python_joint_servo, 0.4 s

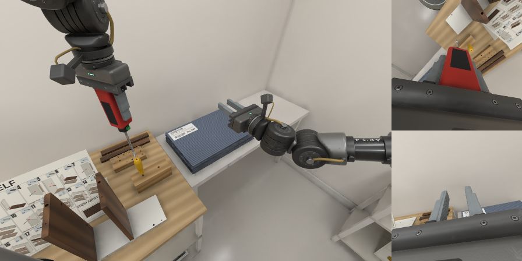R joints 92 27 -117 108 29 -32 -97, 638 19 453, 69 73 0, 73 -69 0, 32. L joints 150 37 -122 120 -75 43 154, 419 277 534, 1 0 -100, 20 98 0, 42. Torso joints 930. Base. Head 12 42. Camera 134 17 773, 73 16 -67, 21 -98 0
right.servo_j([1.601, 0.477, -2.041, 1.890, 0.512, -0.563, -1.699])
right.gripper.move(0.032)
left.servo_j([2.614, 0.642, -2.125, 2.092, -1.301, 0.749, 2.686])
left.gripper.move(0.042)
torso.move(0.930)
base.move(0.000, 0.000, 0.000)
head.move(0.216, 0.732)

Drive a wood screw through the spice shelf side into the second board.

right.servo_j([1.601, 0.473, -2.039, 1.890, 0.512, -0.567, -1.701])
left.servo_j([2.620, 0.647, -2.122, 2.099, -1.303, 0.752, 2.689])
left.gripper.move(0.032)
base.move(-0.021, -0.001, 0.116)
head.move(0.213, 0.732)
